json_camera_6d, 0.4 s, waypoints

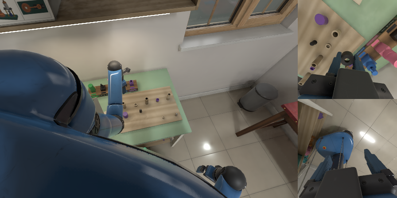R 304 398 647, 0 51 86, 82 49 -29, 94. L -189 -64 900, 1 51 86, -66 -64 39, 35. Base. Head 30 59. Camera 891, 0 -51 -86
{"right": {"position": [0.304, 0.398, 0.647], "rotation": [0.573, -0.705, 0.419, 0.820, 0.491, -0.294], "gripper": 0.094}, "left": {"position": [-0.189, -0.064, 0.900], "rotation": [-0.754, 0.568, -0.330, -0.657, -0.644, 0.392], "gripper": 0.035}, "base": [0.000, 0.000, 0.000], "head": [0.525, 1.036]}

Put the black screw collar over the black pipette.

{"right": {"position": [0.304, 0.398, 0.647], "rotation": [0.573, -0.705, 0.419, 0.820, 0.491, -0.295], "gripper": 0.094}, "left": {"position": [-0.286, -0.082, 0.917], "rotation": [-0.404, 0.786, -0.469, -0.915, -0.347, 0.206], "gripper": 0.025}, "base": [0.000, 0.000, 0.000], "head": [0.524, 1.036]}
